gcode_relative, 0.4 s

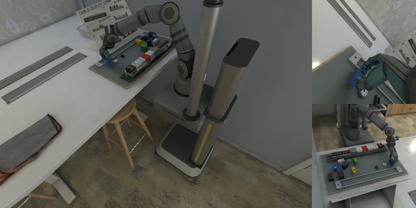R 554 153 1062, 0 0 -100, 100 0 0, 40, tips 13 13 104, 18 66 105, 3 66 105. Base. Camera -225 619 1607, 42 -48 -77, -80 -60 -6

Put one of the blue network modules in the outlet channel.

G91 G1 X-15.7 Y-26.1 Z44.2 A0.0 B0.0 C0.0 S25.5
